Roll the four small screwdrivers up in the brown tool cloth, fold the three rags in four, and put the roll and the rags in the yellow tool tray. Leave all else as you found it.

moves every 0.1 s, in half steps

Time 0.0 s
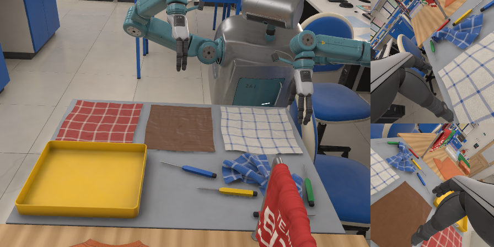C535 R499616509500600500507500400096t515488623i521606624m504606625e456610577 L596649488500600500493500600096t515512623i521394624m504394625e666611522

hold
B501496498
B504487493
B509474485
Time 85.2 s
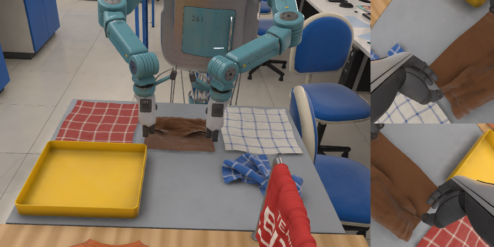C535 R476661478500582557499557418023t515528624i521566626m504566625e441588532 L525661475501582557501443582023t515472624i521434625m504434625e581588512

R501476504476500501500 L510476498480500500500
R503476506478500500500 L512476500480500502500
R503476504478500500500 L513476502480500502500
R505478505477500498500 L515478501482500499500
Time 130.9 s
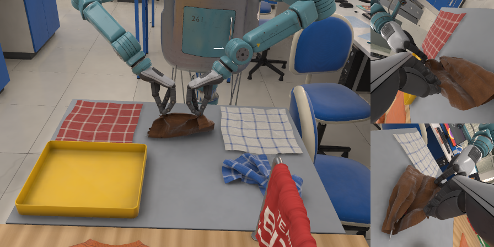C535 R487646479505596471600493494000t511543624i520543623m504551626e418577544 L514646479497596471600502498000t514461625i522450625m504451625e599566511

hold
hold
R500500500
R500500502
R500498508496500501500 L499498506498500498500
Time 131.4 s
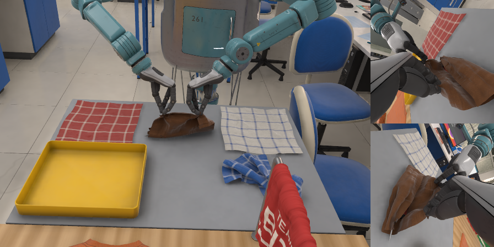C535 R487646480505596471600493494000t511543624i520543623m504551626e418577544 L514646479497596471600502498000t514461625i522450625m504451625e599566511

R499498515494500501500 L499498516494500499500e506502501
R496498523492500500500 L499498525492500500500e519514502
R497498529490500500500 L497500529490500500500
R496500533488500500500 L496500533488500500500
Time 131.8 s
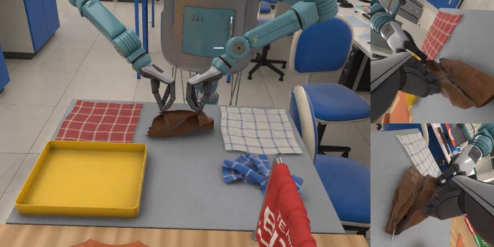C535 R486646484505594465600493494000t511543624i520543623m504551626e414575548 L514646483498594466600502498000t514461625i522450625m504451625e602568511

R497502537488500500500 L497500537488500500500
R495504538488500500500 L497504537488500500500
R495506538488500500500 L495508538488500500500
R495510538488500500500e480502524 L495512536486500501500
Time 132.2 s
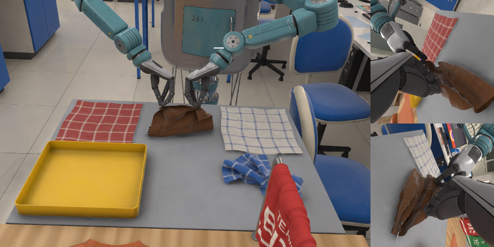C535 R485646491504590456600493495000t511543624i520543623m504551626e410571552 L513647491498590457600502498000t514461625i522450625m504451625e605575512

R495514538488500500500e477518529 L495514536486500501500
R495518536490498500500 L494518534488500500500
R496520531490498500500 L494518532490500500500
R495520527490500500500 L495520529490500500500
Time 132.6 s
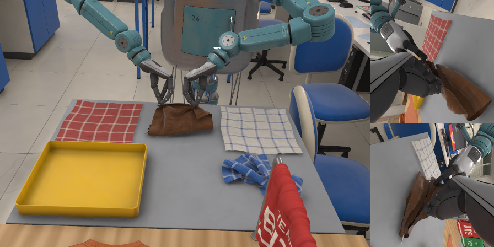C535 R484650499505586449600492496000t511543624i520543623m504551626e405577558 L511650498497586449600502498000t514461625i522450625m504451625e605584513

R495520525490500500500 L497520527490500500500
R496520521492500500500 L498520521492500500500
R497518517494500499500 L499518516494500501500
R498512511494500501500 L498512511496500501500
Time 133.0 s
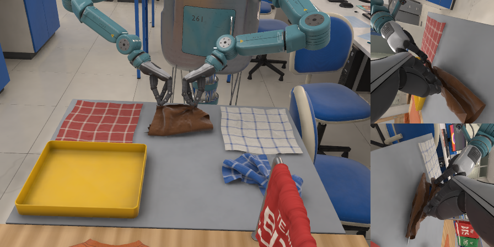C535 R483654503505583444600491496000t511543624i520543623m504552627e402585565 L511654502497583444600502498000t514461625i522450625m504451625e604591514

R499508506 L500508508
L499504504
R500502502
hold
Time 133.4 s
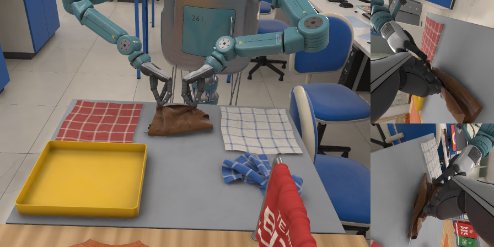C535 R483655504505582443600492496000t511544624i520543623m504552627e402587566 L511655503497582443600502498000t514461625i522450625m504451625e604592514

hold
R499506504498500500500 L499506506496500501500
R498512511496500499500 L500512510494500499500
R499518515494500499500 L499520515494500499500
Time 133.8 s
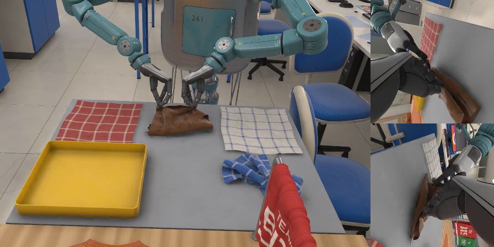C535 R483656505505581441600491497000t511544624i520543623m504552627e402589568 L510656505497581441600502498000t514461625i522450625m504451625e603594515

R499522518494500499500 L499524516494500499500
R498528521494500501500 L499528518e493524505
R498532521496500501500 L499530516496500501500e493522505
R498532519 L499530515
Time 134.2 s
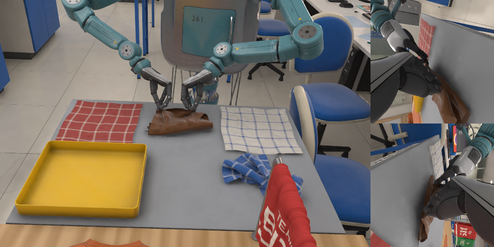C535 R482662509505579438600492497000t511544624i520543623m504552627e401595573 L510662508497579438600502498000t514461625i522450625m504451625e602599516

R497528515 L498530513
R498524513 L498524509
R500520510 L499520506
R499514506 L499514504
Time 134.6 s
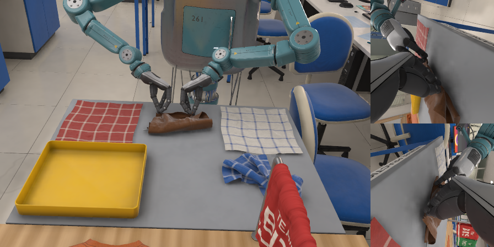C535 R482667512505579438600492497000t511544624i520543623m504552627e401599575 L510667510497579438600502498000t514461625i522450625m504451625e601604518

R499510504 L501510504
L500506502
R500502500
hold
hold
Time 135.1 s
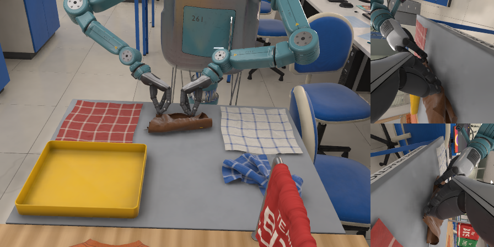C535 R482668512505579438600492497000t511544624i520543623m504552627e402600576 L510668510497579438600502498000t514461625i522450625m504451625e601605518

hold
R498500500m501491495 Lm501504498
Rt505513495i500499499m500496496 L502500500t502487495i498506497m500499499
R496500501t504496499i501515503m500507498 L504500499t501501498i499491501m500489500
R494500501t504482501i501521503m500513499 L506498501t501513499i500483500m500486500
R494500503t504478502i500522502m501515500 L506498501t501516500i499481501m500484501
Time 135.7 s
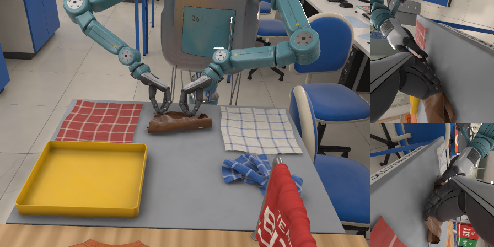C535 R481668512505579438600492497002t513540623i521554625m504559625e401599576 L510668510497579438600502498005t515463624i522443626m504442624e601605518

R496498503t502484501 L504500501i499488499m500489501
R496498501m500505500 L504500501t500506500
Rt500499500
R498500500i500501500 L502500502
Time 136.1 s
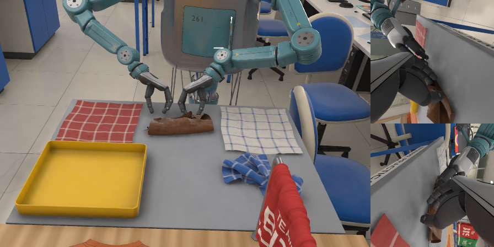C535 R480668513505579438600492497029t515524625i521568626m504569625e401599577 L511668511497579438600502498029t515475624i521431625m504431625e602604519

R498500500
hold
hold
hold
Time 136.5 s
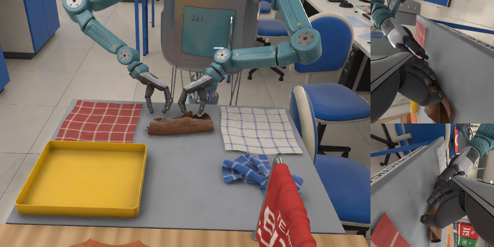C535 R480668513505579438600492497029t515525625i521569626m504569625e401598577 L512668511497579438600502498030t515476624i521431625m504431625e602605519

R498496509504500499500 L503496507504500499500
R497492515508500500500 L505492513508500500500
R497486517512500500500 L505486515512500500500
R494482513514500499500 L507482513516500499500
